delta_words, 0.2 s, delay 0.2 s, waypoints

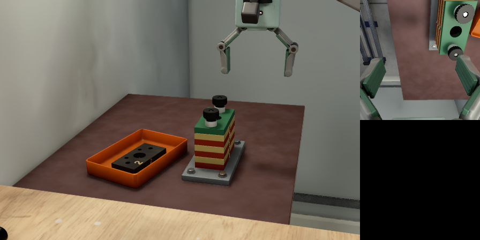R 128 225 789, 0 100 0, -97 0 25, 96. Base. Camera 399, -1 36 93, 100 3 0

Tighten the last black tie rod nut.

R right 38 up 5 near 26 ccw 63 B500500500
